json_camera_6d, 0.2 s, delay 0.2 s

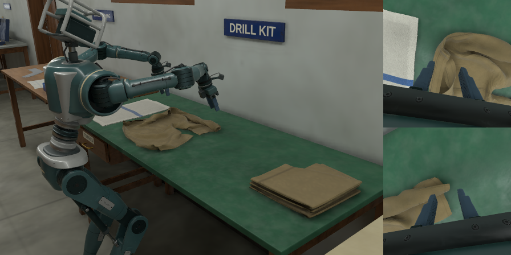R 113 -100 1914, 35 81 46, 44 29 -85, 41. L -150 -196 2181, 24 84 48, 59 27 -76, 48. Base. Camera 1519, -4 -94 -35
{"right": {"position": [0.113, -0.100, 1.914], "rotation": [0.827, -0.500, 0.258, 0.442, 0.294, -0.848], "gripper": 0.041}, "left": {"position": [-0.150, -0.196, 2.181], "rotation": [0.770, -0.464, 0.437, 0.592, 0.267, -0.760], "gripper": 0.048}, "base": [0.000, 0.000, 0.000]}

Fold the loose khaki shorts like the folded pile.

{"right": {"position": [0.129, -0.108, 1.925], "rotation": [0.874, -0.470, 0.122, 0.297, 0.320, -0.900], "gripper": 0.035}, "left": {"position": [-0.139, -0.201, 2.179], "rotation": [0.770, -0.464, 0.438, 0.592, 0.267, -0.760], "gripper": 0.048}, "base": [0.000, 0.000, 0.000]}
